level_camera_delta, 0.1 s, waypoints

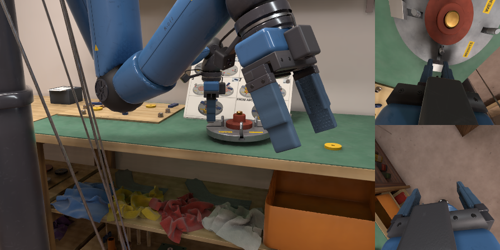R 141 113 393, 33 89 -31, -68 0 -73, 94. L 76 270 1113, 0 100 0, -6 0 -100, 25. Base. Camera 337, 0 26 97, 100 1 0

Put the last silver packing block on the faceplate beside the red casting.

R499500500 L503499498500501500475 B500500500
